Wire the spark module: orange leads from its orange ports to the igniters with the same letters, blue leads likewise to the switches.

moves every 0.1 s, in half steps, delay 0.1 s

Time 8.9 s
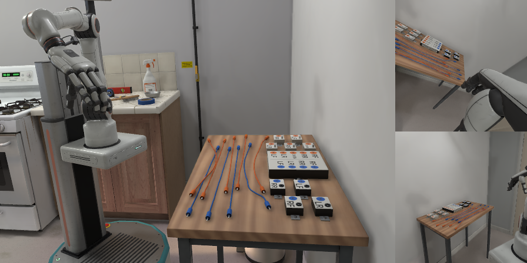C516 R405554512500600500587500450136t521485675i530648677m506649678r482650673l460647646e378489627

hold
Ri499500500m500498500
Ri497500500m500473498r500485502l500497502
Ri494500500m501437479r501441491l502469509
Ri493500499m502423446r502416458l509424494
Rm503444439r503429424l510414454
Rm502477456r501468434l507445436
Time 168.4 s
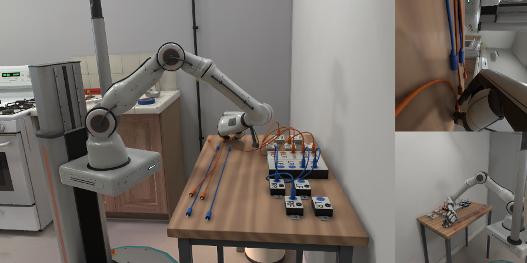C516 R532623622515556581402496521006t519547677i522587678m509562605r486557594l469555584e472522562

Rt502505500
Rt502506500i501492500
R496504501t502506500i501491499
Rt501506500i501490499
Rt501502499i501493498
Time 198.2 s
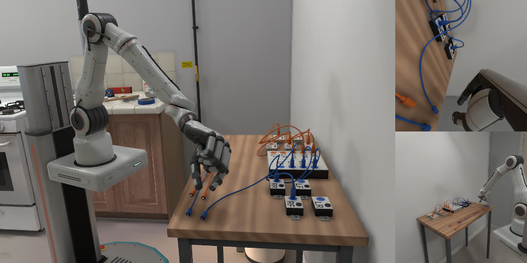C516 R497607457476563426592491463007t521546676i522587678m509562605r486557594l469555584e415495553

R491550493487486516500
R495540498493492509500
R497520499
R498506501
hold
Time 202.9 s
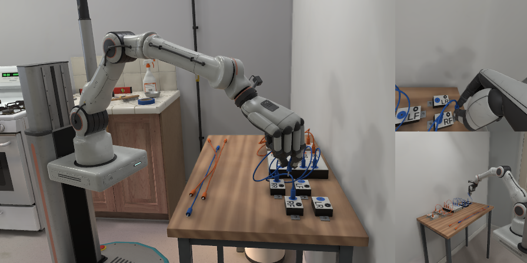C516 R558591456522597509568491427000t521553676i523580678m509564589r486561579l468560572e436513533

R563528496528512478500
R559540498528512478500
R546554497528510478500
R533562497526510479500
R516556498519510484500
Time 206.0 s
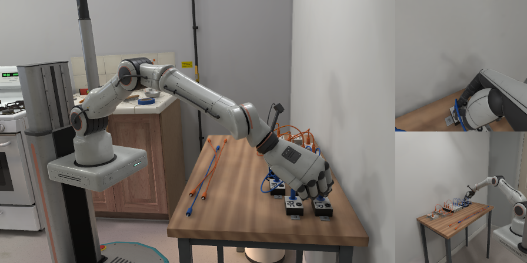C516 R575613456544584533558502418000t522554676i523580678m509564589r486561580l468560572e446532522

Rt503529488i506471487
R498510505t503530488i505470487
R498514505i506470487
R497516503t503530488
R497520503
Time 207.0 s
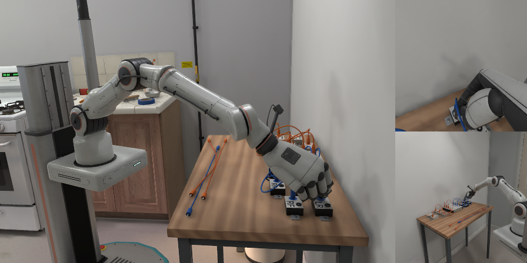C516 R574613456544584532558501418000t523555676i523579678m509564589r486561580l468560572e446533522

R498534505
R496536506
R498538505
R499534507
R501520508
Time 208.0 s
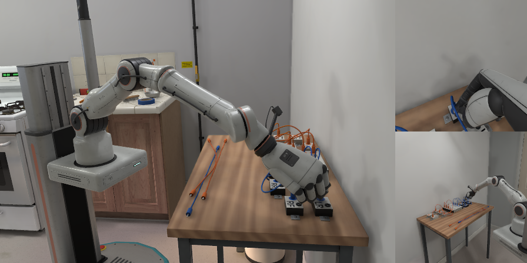C516 R573615455543584532558502418000t527560675i529573676m509564589r486561580l468560572e446532521

R505498513t496513495i496488495m500499503r500499502
R495500504t498507497i500492497m500500503r500498503l501499502
R490500496t498497500i500502500m500501506r500499505l500500505
Rt497490501i498509501m500499507r500498510l501498505
R496496500t497490502i498510502m500498511r500498509l502496506
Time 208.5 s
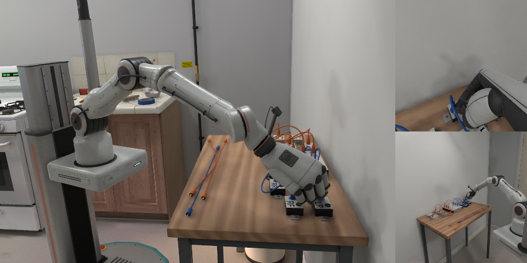C516 R572615455543584533558502419000t524557675i524576677m509564595r486559585l469558577e445532521

R498494501m500497506l501497505
R501492502m500499505r500500503l500499505
R504486505t500499500i500501500m500501503r500500502l500500502
R506478509l500501502
R507474508
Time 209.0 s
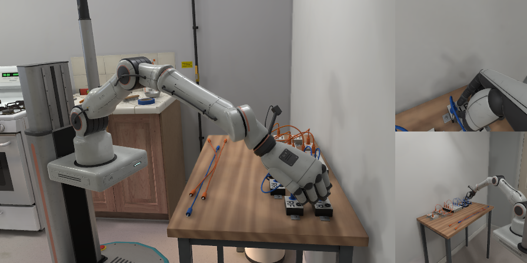C516 R573613455543584533558502419004t521548677i522585679m509562605r486557594l470555584e445531522

R507476508
R504486505
Rl501500500
hold
hold
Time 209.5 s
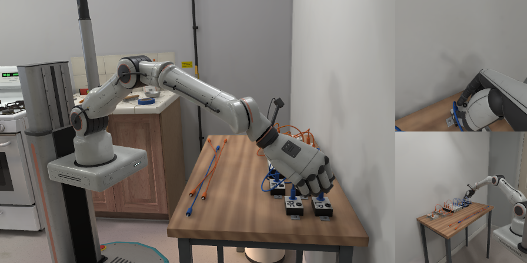C516 R574609456543584533558502419005t521548677i522585678m509562606r486557594l470556585e446531523

R501498504
R506498504
R509496505
R506496504
R503496503
hold
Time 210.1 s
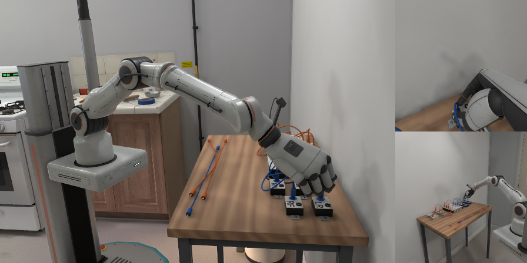C516 R576609457543584533558502419005t521548677i522585678m509562606r486557594l470556585e447532523

hold
hold
Rt500505500i500494500
hold
Rt500505500i501494500
Rt500505500i501493500
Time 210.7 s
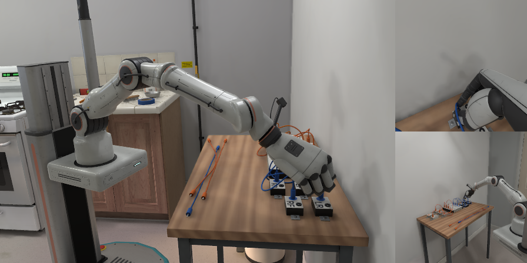C516 R576609457543584533558502419000t521553677i523580679m509562606r486557594l470556585e447532523

Rt500505500i501494500
Rt500503499i501495498
Rt501511497i502487496m500500497r500500497l500500498
Rt501518494i503481493m500499495r500500496l501500496
Rt501520494i503479493r500500496
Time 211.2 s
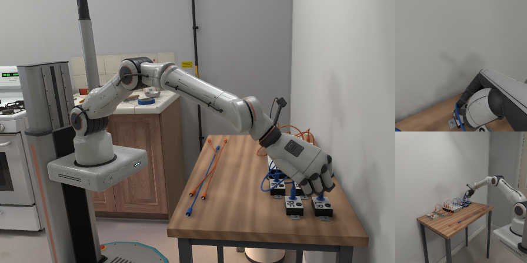C516 R576609457543584533558502419000t522554677i523576679m509562603r486557592l470556583e447532523

Rm500500495r500500496l501501496
Rm500500495r500500496l501501496
Rr500500496
Rm500500496r500501496l500501497
R496500501m500500496r499501496l500501497
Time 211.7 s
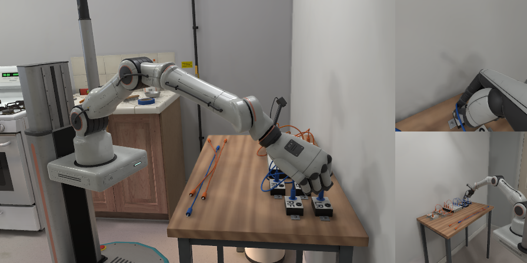C516 R576609457543584533558502419000t521554677i523576679m509562596r487557586l470557577e447532523

R494502500
Rm500500496r499501496l500501497
R496506500
R497508499m500501497r500502498l500501498
R497512499
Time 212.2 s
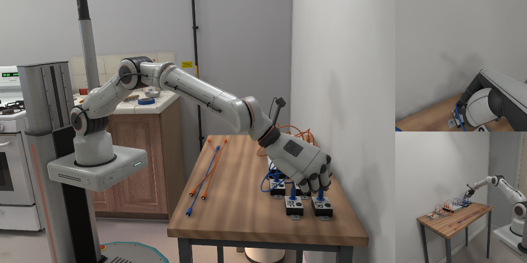C516 R576609457543584533558502419000t521554677i523576679m509562591r486558581l469559573e446531523

R496514501m500502498r500502499l500501499
R496518501
R496520501r499502499
R496524501
R496526501
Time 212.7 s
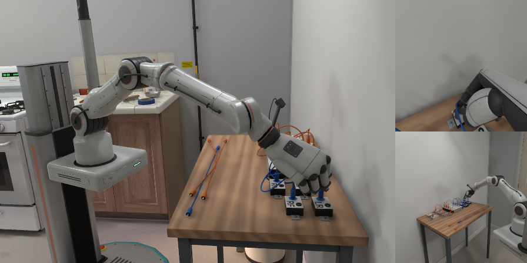C516 R576609457544584532558501418000t522554677i523576679m509564589r485561580l469560572e446532522

R496528501
R495532504
R497532503
R497530503
R497532503
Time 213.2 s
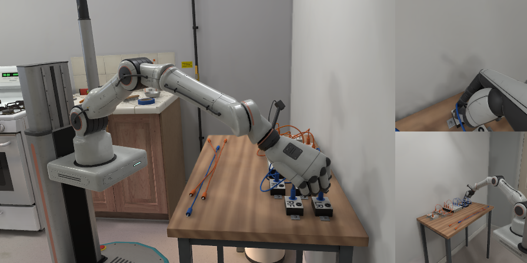C516 R576611457544584532558501419000t523554678i523575679m509564589r485561580l469560572e447532522

R497536503
R497538503
R496542501
R497544503
R497544503
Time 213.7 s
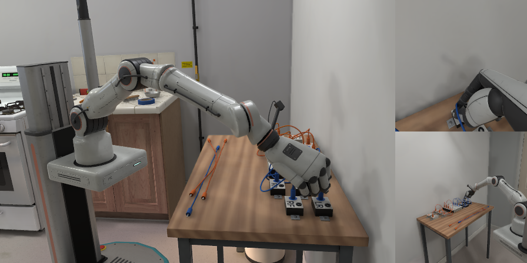C516 R576611456545583532558501418000t523553678i523575679m509564589r485561580l469560572e447533522

R497536503
R498518505
R498510505
hold
hold
R497510503
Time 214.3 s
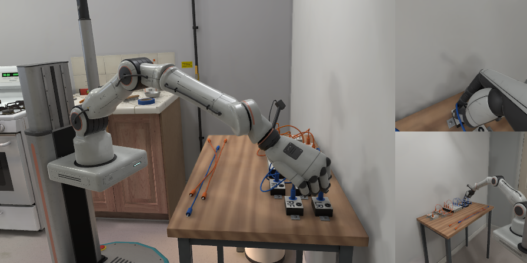C516 R576610457544584533558502418000t523554678i523575679m509564589r485561580l469560572e446532522

R497508503t500514495i502488495m500500503r500499502l501499502
R497506503t499502498i500501499m500498510r500499506l501497507
R494504502t499494499i499510499m500499510r501495510l502495509
R487494494t499492499i499511499m499499512r500497511l501497509
R476480488497498503500t499492500i499511499
R465454488488494507500t499496500i499506500m500499505r500500503
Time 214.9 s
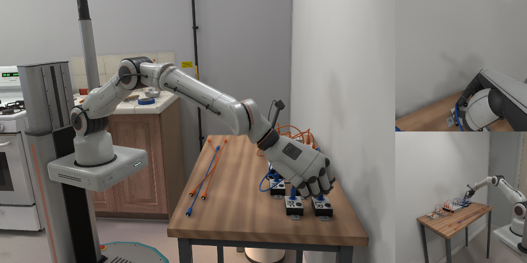C516 R573609456542585532558502419006t521547676i522586677m509562604r486557592l470555583e445530522

R455438496479492513500t500499500i499501500r500500502l500500502
R451434511474490517500t500501500
R447438523471488520500
R441448530470488521500
R434458535470488521500
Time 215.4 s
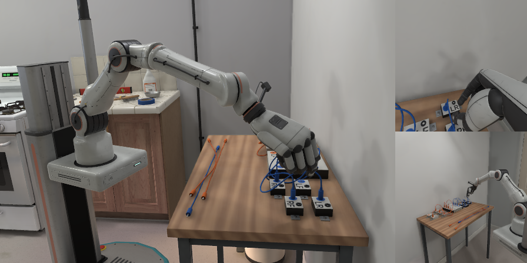C516 R559594458527595514566492425007t521547676i522587678m509562605r486557594l469555585e436514532

R431470538472488522500
R428482540472488522500
R426492540472488522500
R426496542472488522500
R426498540472488522500
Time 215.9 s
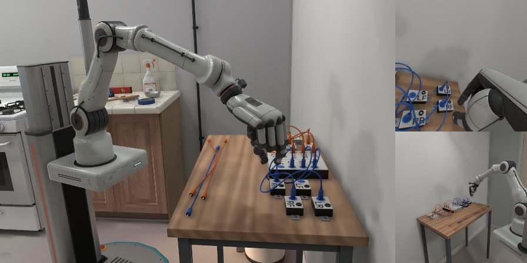C516 R539590467509599489575486436007t521547676i522587678m509562605r486557594l469555585e422500546

R424500541472488522500
R424502541472488522500
R424502541472488522500
R424502541471488520500
R424506541471490520500
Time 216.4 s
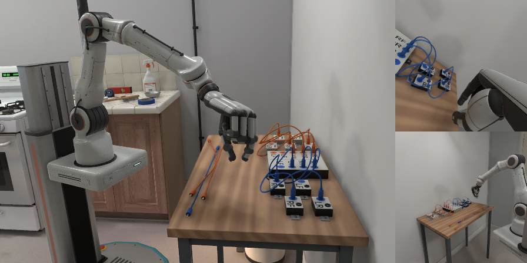C516 R518590476495593463585484449007t521547676i522587678m509562605r486557594l469555585e407492558

R424512541472490522500
R423518539472490522500
R426530536472490522500
R432542534472490522500
R441556530472490522500
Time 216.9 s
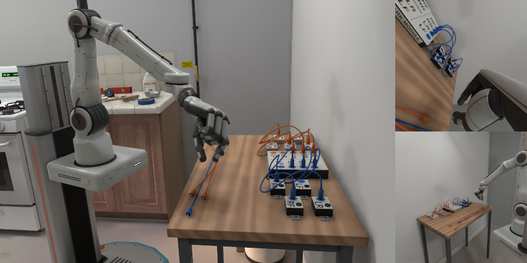C516 R498595485484577438592489462007t521547676i522587678m509562605r486557594l469555585e395489566

R448568527471490520500
R459574523473490519500
R469574519475490519500
R483560511484492513500
R493544505492496507500
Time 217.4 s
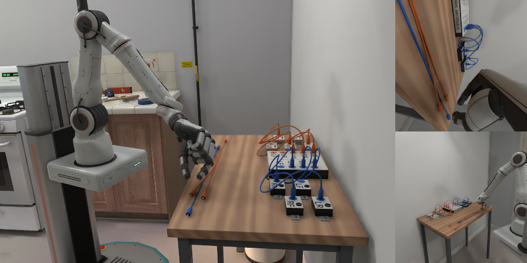C516 R488613490480557420596496473007t521547676i522587678m509562605r486557594l469555585e406491564

R498522501
hold
hold
hold
R497500499
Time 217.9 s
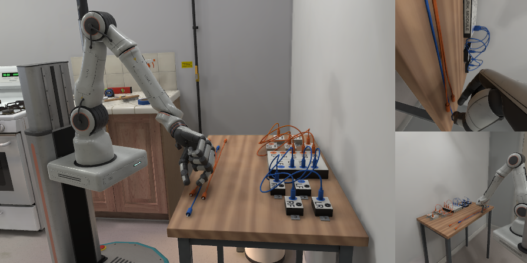C516 R488615490480556420596497473007t521547676i522587678m509562605r486557594l469555585e409492563

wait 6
R499498498
hold
hold
hold
R494512502500502500500
R491526504
R493528503497502499500
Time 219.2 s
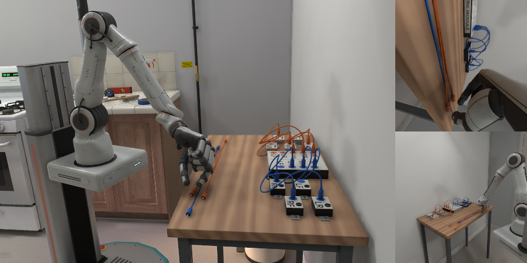C516 R487617490479557420596497472007t521547676i522587678m509562605r486557594l469555585e412493563

R494520502
R489512504500500500500
R484504504
R488506503
R494512500i500499500
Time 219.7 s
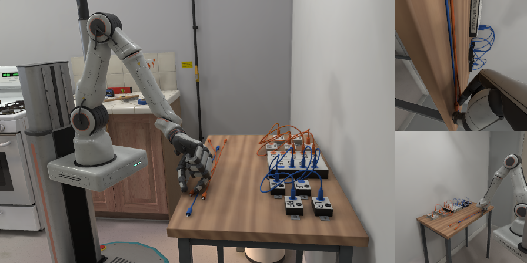C516 R484621491479556420596496472007t521547676i522587678m509562605r486557594l469555585e414494562

R496510500i500499500
Ri500499501
hold
Rt503505499i501495499m500500499r500501498l501501498
Rt502510498i502491497m500499495r500500496l501501496
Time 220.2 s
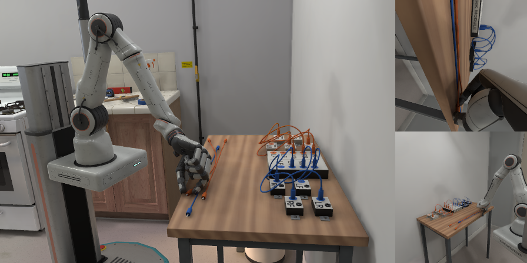C516 R484623491479556420596496472006t520547676i522587679m509562605r486557594l469555585e415494562

R499504498t502516496i502485495r500500496
R505504496t503520494i503483494m500500495r500500496l501501496
R507506495m500500495r500500496l501501496
R507506497r500500496
Rm500500496r500501496l500501497
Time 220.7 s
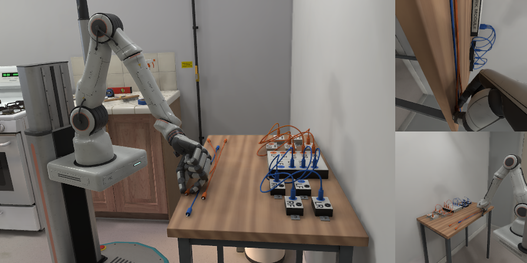C516 R484623491478556420596496471001t521547677i523577676m509561598r486557587l470557578e416494562

Rt503521493m500500496r500501496l500501497
hold
Rm500500496r500501496l500501497
hold
R506496498502498499500t502520494i501492497m500501497r499501497l500501498
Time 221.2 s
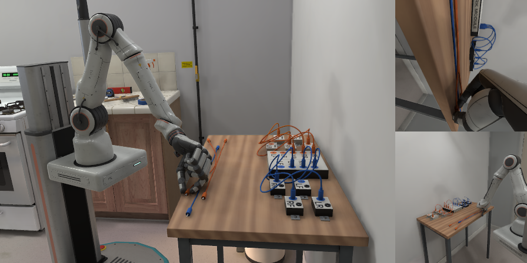C516 R484623491478556420596496471001t521547677i523577675m510562592r486558582l469558574e416494562

R506478498t502519494i501493497m500502498r499502498
R510452498505504491500t502518495i501494498
R512430504512514482500t502515496i502491497m499501499r500502499l500500499
R517422510516518476500t502511497i502491497r500502499
R526422516517520474500t501508498i501492498
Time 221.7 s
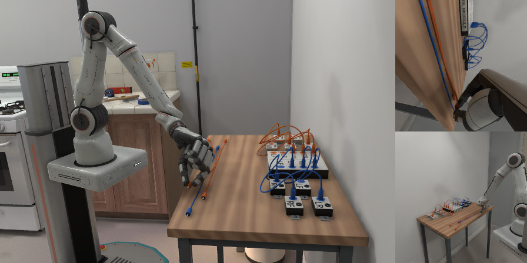C516 R487612492478562425593490465000t521551676i524579676m509564590r486560579l469559572e403490565

R532428520517520474500t501504499i500497499m500500499
R537434522516520476500t501504499
R543440526516520476500t501504499l501500501
R549450530517520474500i500496499m500500501r500500501
R555462534517520474500t501506498i501494498
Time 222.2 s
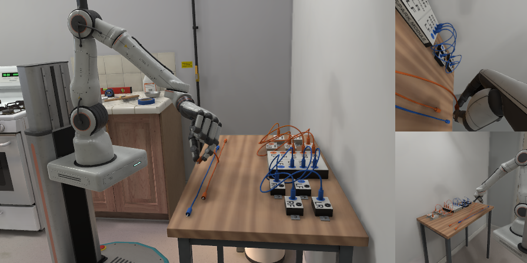C516 R498595499483578440580476445000t521550676i523580676m509564589r486561579l469559572e396489568

R560474536516520474500t501507498i501493498
R561484538516520476500t501509497i501491497r499500499
R561490538518520476500t501510497i501490497
R561494540517520474500t502512496i502489496m500500499l500500499
R561496540516520474500
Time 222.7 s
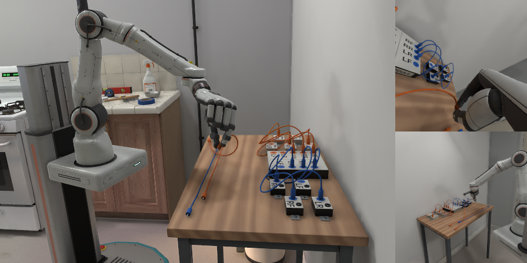C516 R515590510493590456560469426000t521551676i523579676m509564589r485561580l469559573e406491568

R561496540516518474500i502489496
R561498538517518474500
R559498539517520474500t501512497
R557498540517520474500
R559496541517518472500
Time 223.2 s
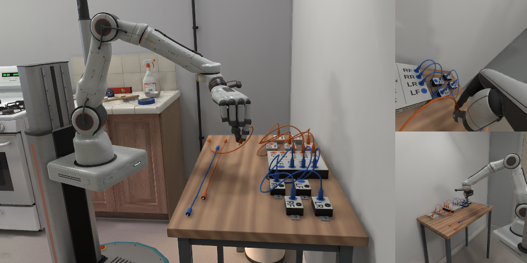C516 R533590522509595471536469412000t521551676i524578676m509564589r485561579l468559572e418495569

R559498539517518472500
R559500541517520474500
R559502541517520474500
R558506542517518474500
R557510540517518474500
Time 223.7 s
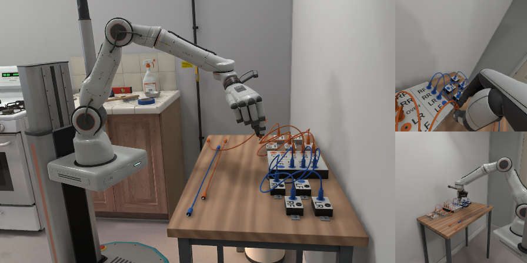C516 R552591534529594482512478403000t520551676i524578676m509564589r485561579l468559572e430500572

R556518538517518474500
R552526538517518474500
R546538533517520474500
R539548528517518474500t502515495i501491497
R524550518513514480500
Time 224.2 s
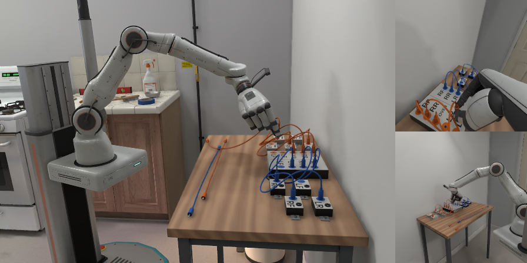C516 R568599545548587489489493401000t520551676i524578676m509564589r485561579l468559572e442508576

R507544508508508488500
R499528503504504494500
hold
Rt502509498i501495499
Rt501505499i500498500
